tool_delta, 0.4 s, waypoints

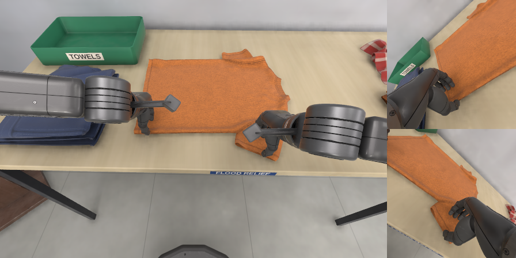R 178 415 263, 0 100 0, -2 0 100, 40, tips 15 19 124, 21 75 125, 4 75 125, -13 75 122, -28 78 109. L -128 417 328, 0 100 0, 2 0 -100, 34, tips 15 -23 124, 21 -72 125, 4 -72 125, -13 -72 122, -27 -74 109. Base. Head 0 43. Camera 444, 0 80 60, 100 0 0

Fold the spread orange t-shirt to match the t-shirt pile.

R500495512500500500501t500500500i500500500m500501500r500500500l500500500 L500505512500500500501t500500500i500500500m500500500r500500500 B500500500
